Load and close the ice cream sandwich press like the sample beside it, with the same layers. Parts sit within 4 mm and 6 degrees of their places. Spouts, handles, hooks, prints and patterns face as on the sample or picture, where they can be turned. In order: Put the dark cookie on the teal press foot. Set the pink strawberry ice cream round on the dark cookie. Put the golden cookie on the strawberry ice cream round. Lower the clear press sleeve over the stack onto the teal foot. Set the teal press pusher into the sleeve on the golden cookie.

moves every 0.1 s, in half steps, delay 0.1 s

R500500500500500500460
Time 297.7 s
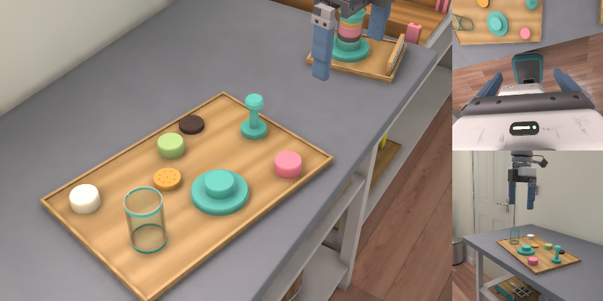C543 R538608409501600499568500573110e600531343

R492506507500500500460
R478518517500500500460
R456534534500500500460
R439548547500500500460
R426558555500500500464
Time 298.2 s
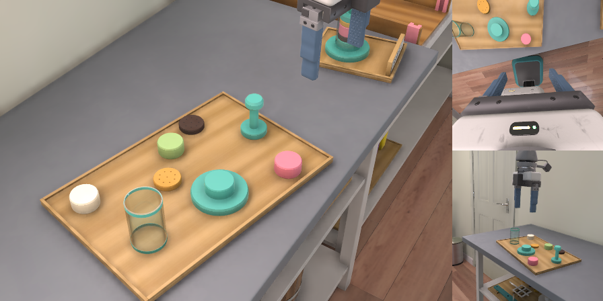C543 R532612413501600499568500573086e595532347

R423562558
R423562558
R425564557
R427564557
R426566555
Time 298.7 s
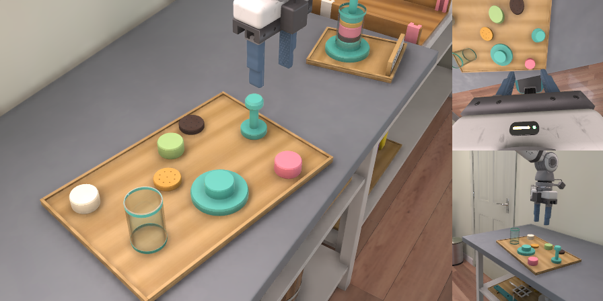C543 R513628427501600499568500573054e577537366

R426566555
R426568555501500504500
R428570554
R432572553
R437572549
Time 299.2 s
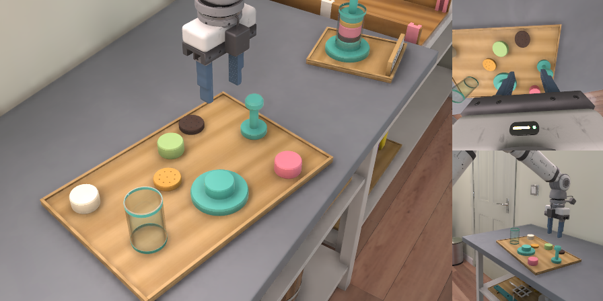C543 R494645441500600499568500573054e559550382

R444572543
R461560530
R478546517
R492526507
R496510501
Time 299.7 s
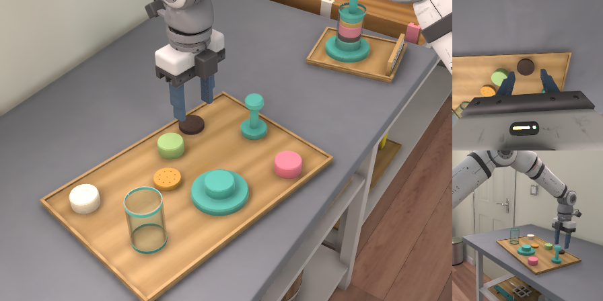C543 R484661449500600499568500573054e547564392

hold
hold
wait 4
R499504498
R496508495
R496510495
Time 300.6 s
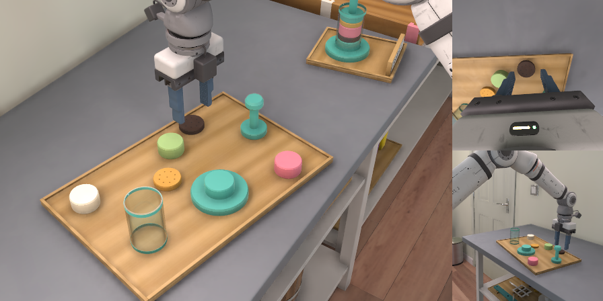C543 R483662449500600500568500573054e546564393

R499510496
R500510500
R500512500
R500512500
R500512500
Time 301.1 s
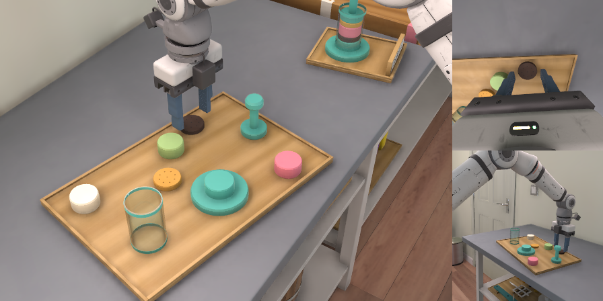C543 R483665448500600500568500573054e545565393

R500510500
R500510500
R500512500
R500512500
R500510500
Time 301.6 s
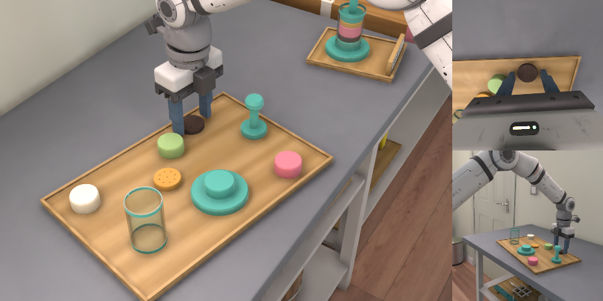C543 R483668448500600500568500573054e545567394

R500508500
R502508499
R502508499
R500500500
hold
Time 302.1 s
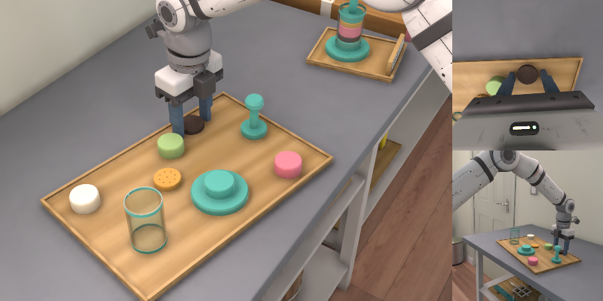C543 R483669448500600500568500573054e544567394

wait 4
R502496499
R502494499
hold
hold
hold
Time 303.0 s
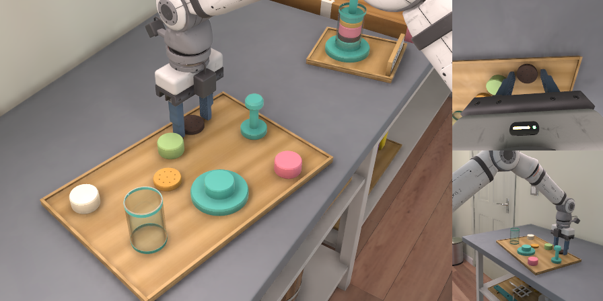C543 R483669448500600500568500573054e545567394

R500500500500500500487
hold
hold
hold
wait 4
R499476498
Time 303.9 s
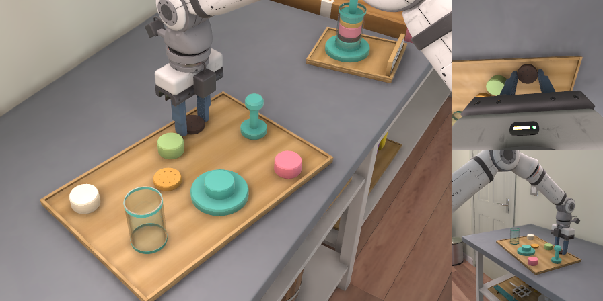C543 R483669448500600500568500573043e545567394

R501450496
R506424484
R513420465
R522442431
R530472402
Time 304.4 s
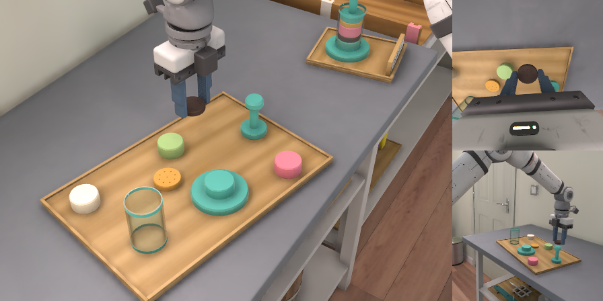C543 R484654444500600500568500573043e548560389

R536496386
R536504386
R535512392
R530514404
R523518429
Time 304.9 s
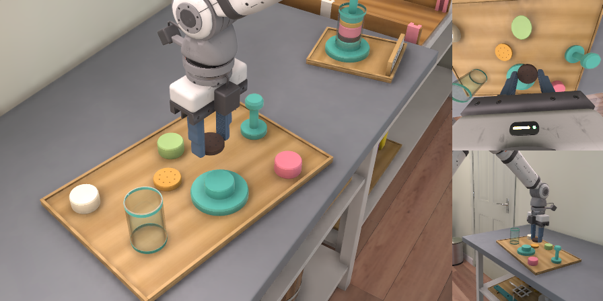C543 R493654417500600500568500573043e557547373

R514516456
R507512481
R502504493
hold
hold
hold
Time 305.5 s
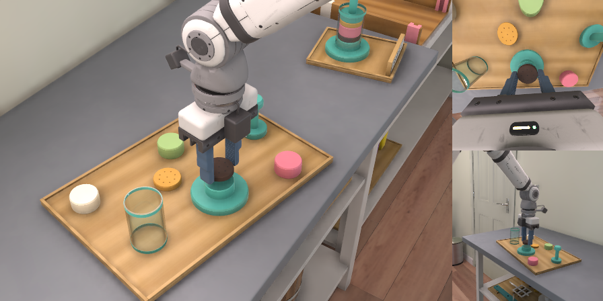C543 R496657408500600500568500573043e560544368

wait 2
R501506498
R503514495
R503518495
R501514498
R500510500
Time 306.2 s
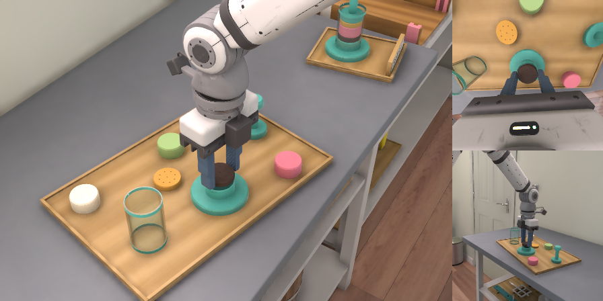C543 R496660408500600500568500573043e559545369

hold
R500502500
R500500500
hold
hold
R500498500500500500512
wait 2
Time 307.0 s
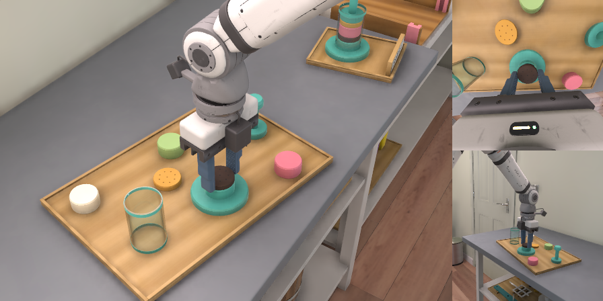C543 R496661408500600500568500573043e558545369

R500500500
hold
hold
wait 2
R502482501
R509464504
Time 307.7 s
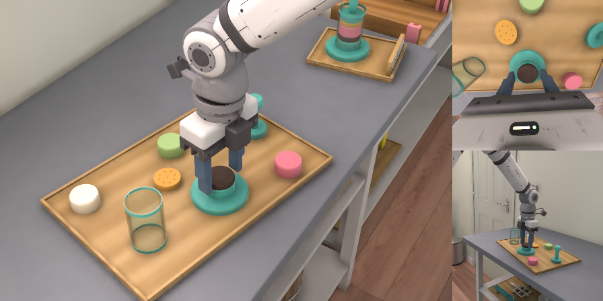C543 R496661408500600500568500573055e558545369

R534456517
R563466532
R585488542
R592508544
R583522541
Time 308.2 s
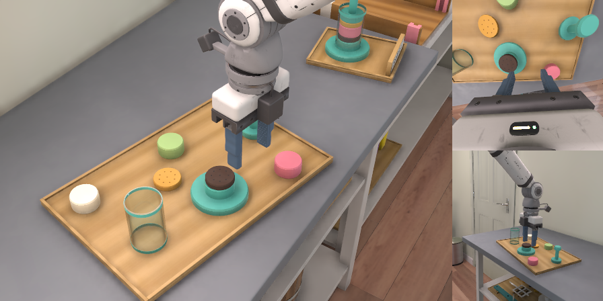C543 R509654414500600499568501573055e567541368

R571526536502500499500
R548526523
R531522514
R512514507
hold
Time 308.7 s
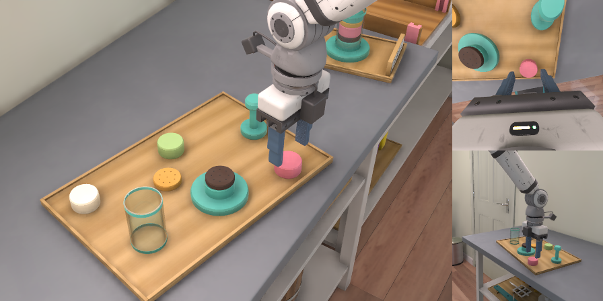C543 R523660421499600500568500573055e572540371

hold
hold
hold
R498518501
R498534499
R498538499
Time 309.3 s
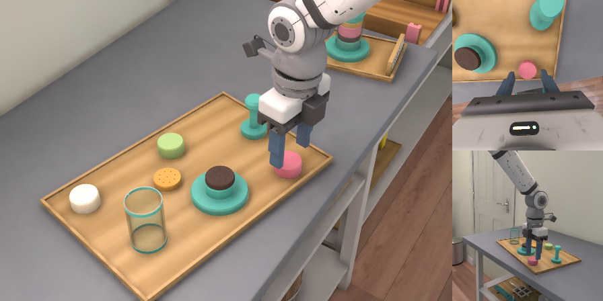C543 R522662421500600500568500573055e572541372

R498526501
R500516500
R500510500
hold
hold
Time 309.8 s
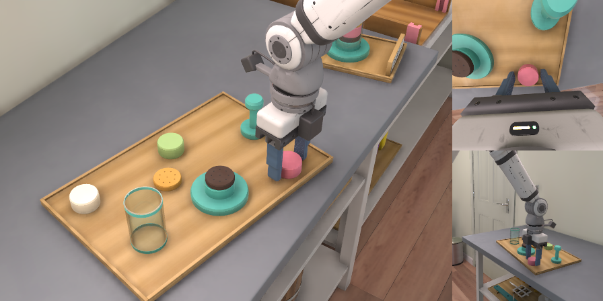C543 R522668421500600500568500573055e569543375

hold
R502500499500500500485
hold
hold
hold
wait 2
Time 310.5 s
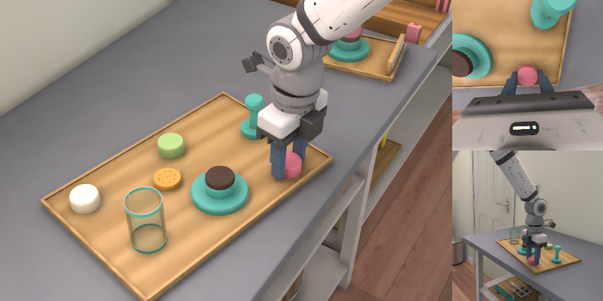C543 R522668421500600500568500573041e569543375

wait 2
R493482498
R486462494
R464444483
R442440471
R422446462
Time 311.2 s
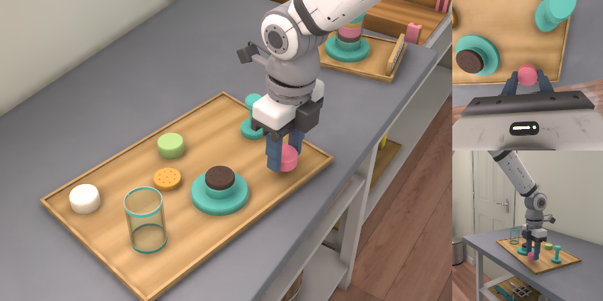C543 R519661420500600500568500573040e570541372

R415456458
R417474459
R425490463
R447506476
R471514486
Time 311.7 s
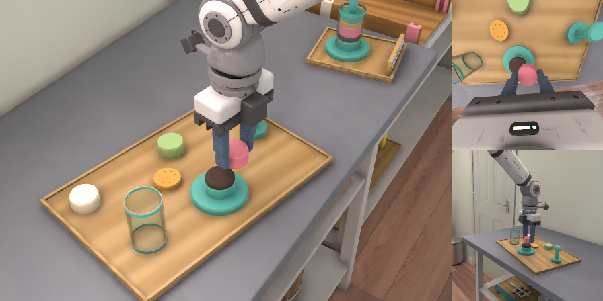C543 R500652410500600501568499573040e564542367

R490512495
R498506499
hold
hold
hold
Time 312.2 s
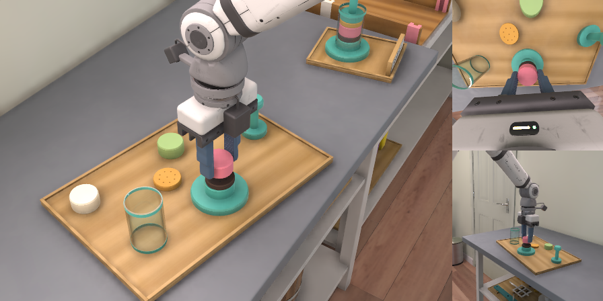C543 R496655408500600500568500573040e561543367

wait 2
R499508498
R501514498
R501516498
R502510499
R500504500
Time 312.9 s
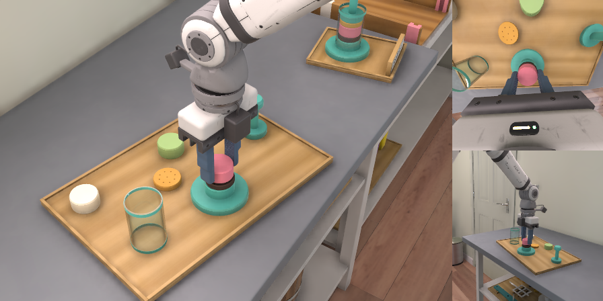C543 R496657408500600500568500573040e560544368

hold
hold
hold
R500500500500500500514
hold
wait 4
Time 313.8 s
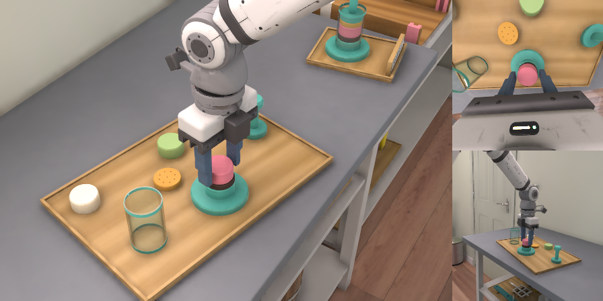C543 R496657408500600500568500573054e560544368

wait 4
R500478500
R496458501
R478446509
R454456515
R428492525
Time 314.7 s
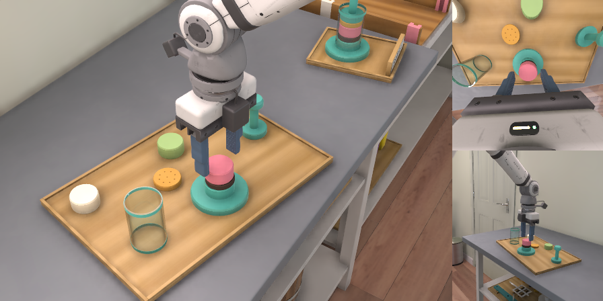C543 R494651408500600500568500573054e561543367

R417530528
R424560526
R443568521
R468556511
R485540504
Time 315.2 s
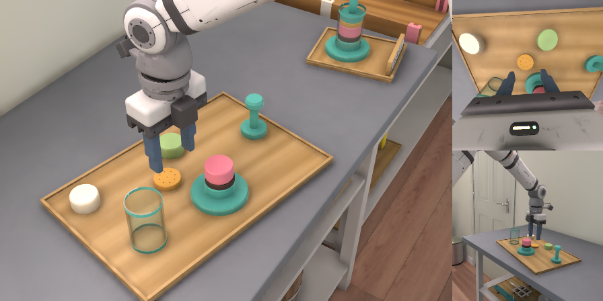C543 R477658414500600500568500573054e547553374

R496520501
hold
hold
hold
hold
R502512499
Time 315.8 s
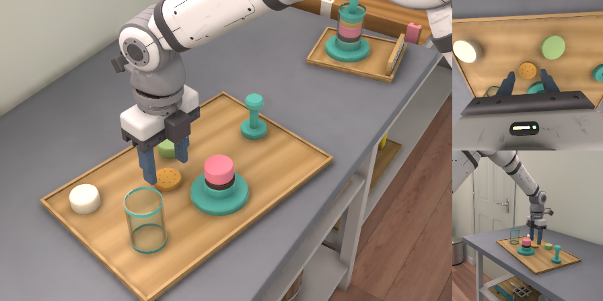C543 R475663415500600500568500573054e544556375

R501524498
R501526498
R500518500
R502512499
R502508499
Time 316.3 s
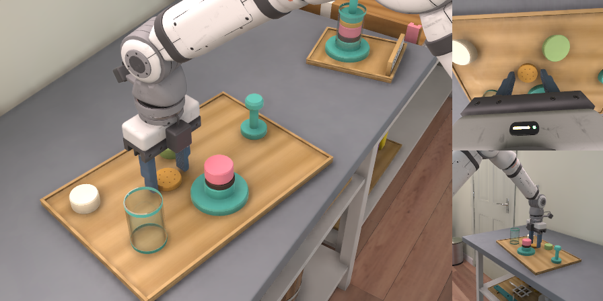C543 R475668415500600500568500573054e543557376

hold
R500500500
hold
hold
R500500500500500500487
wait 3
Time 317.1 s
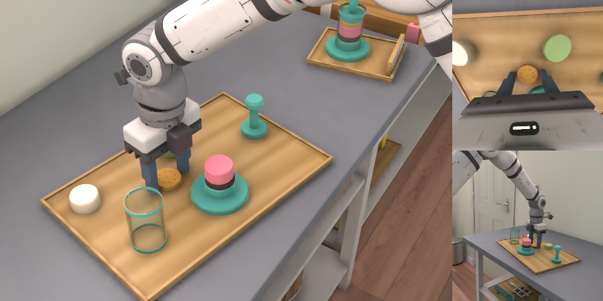C543 R475669415500600500568500573050e542558376

hold
hold
R500498500
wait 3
R500480500
R502458499
R512430497
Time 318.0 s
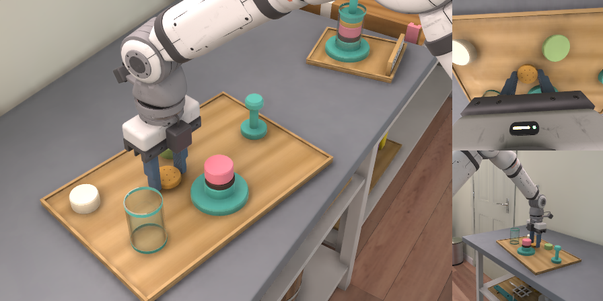C543 R475666415500600500568500573043e543558376

R522414491
R545414483
R566430477
R578462473
R576490474
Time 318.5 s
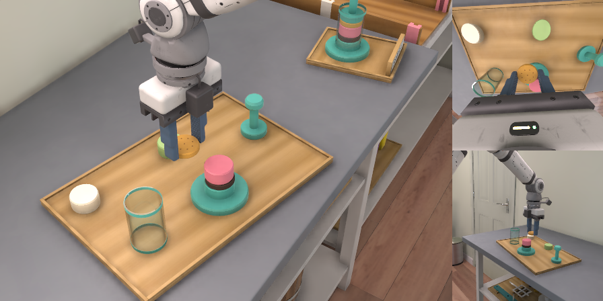C543 R485648411499600501568500573043e555547370

R555510480
R533516486
R515512494
hold
R500500500
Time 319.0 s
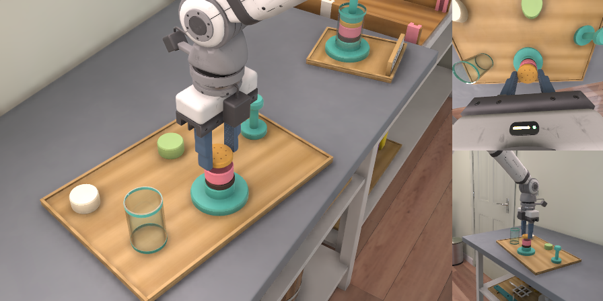C543 R496650408500600500568500573043e563542366

hold
hold
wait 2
R502508501
R504514501
R502516501
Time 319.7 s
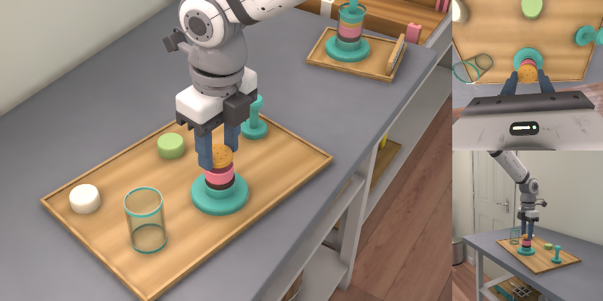C543 R496650408500600500568500573043e563542366

R500510500
R500506500
hold
hold
R500500500
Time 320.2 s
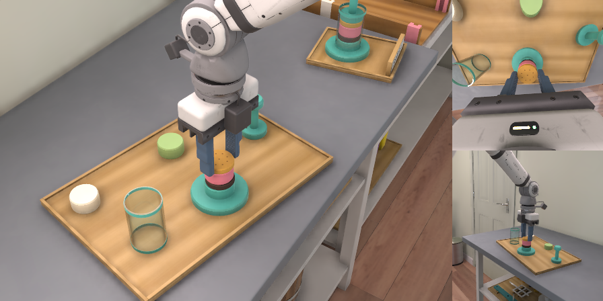C543 R496653408500600500568500573043e562543367

hold
hold
R500500500500500500520
hold
hold
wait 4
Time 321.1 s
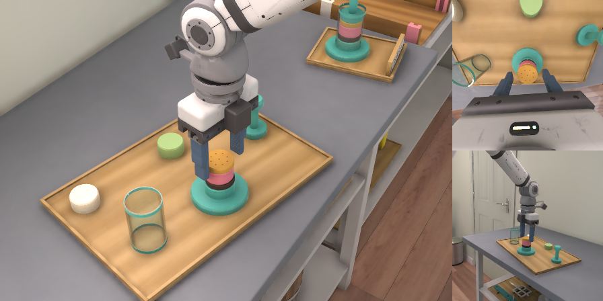C543 R496653408500600500568500573063e562543367

hold
R500480500
R496460495
R472450475
R444458452
R420474434
R417488428
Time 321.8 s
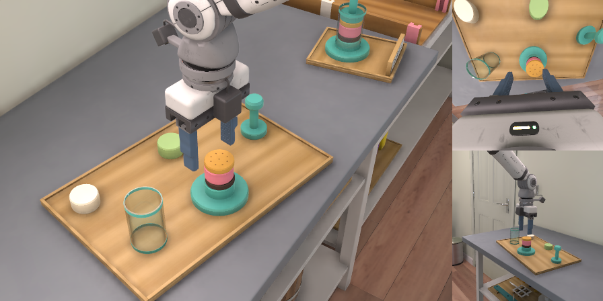C543 R491645403500600500568500573063e562542364

R422498431498500501500
R431506441
R450512456
R467514474
R486508487
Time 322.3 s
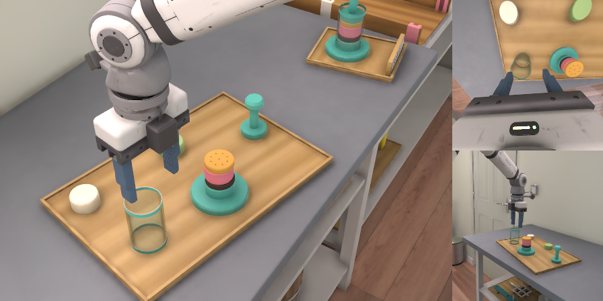C543 R473644388500600500568500573063e552546360

hold
hold
hold
hold
R500522500
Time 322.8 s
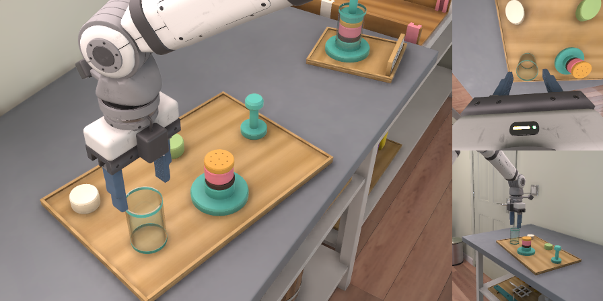C543 R471645386500600500568500573063e551547359

R501542498
R501550498
R499542498
R500530500
R500522500
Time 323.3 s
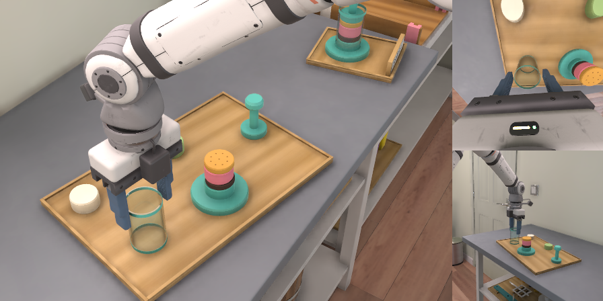C543 R471655386500600500568500573063e548549360

R500514500
R502510499
hold
hold
hold
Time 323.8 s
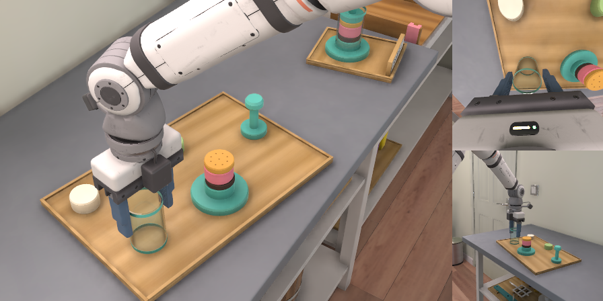C543 R471658386500600500568500573063e546550361

R500500500500500500487
hold
hold
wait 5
R503482503
R509462508
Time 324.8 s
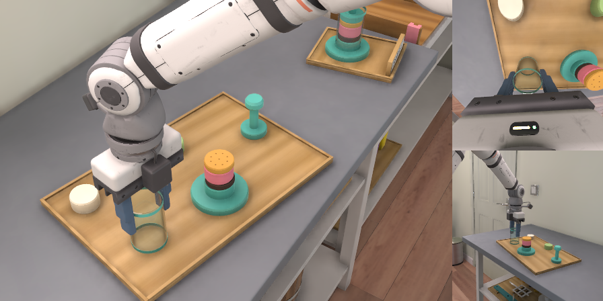C543 R471658386500600500568500573051e546550361

R525440520
R539430534
R553428545
R559432552
R564440554
